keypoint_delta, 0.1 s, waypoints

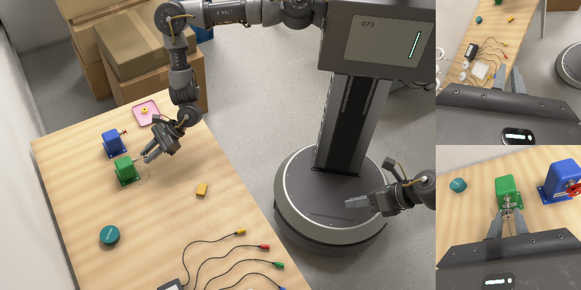R -286 1321 926, -74 56 -37, -45 0 89, 24. L 309 1106 616, -72 66 22, 65 52 55, 13. Camera 1383, -3 81 59, 100 3 0

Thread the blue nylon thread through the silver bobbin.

R498501501496501508503501494 L500500500
